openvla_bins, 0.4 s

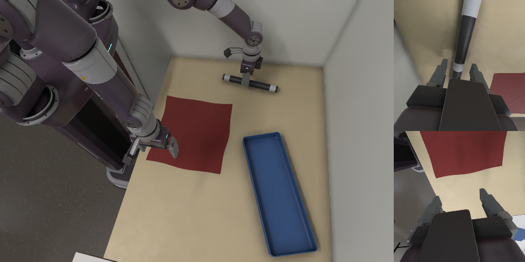R -116 57 713, 10 46 88, 97 16 -19, 94. L 216 -226 980, 10 47 88, -37 84 -40, 56. Base. Camera 826, -11 -46 -88

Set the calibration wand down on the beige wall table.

128 128 128 128 128 128 255 130 137 145 128 128 128 151 128 128 128
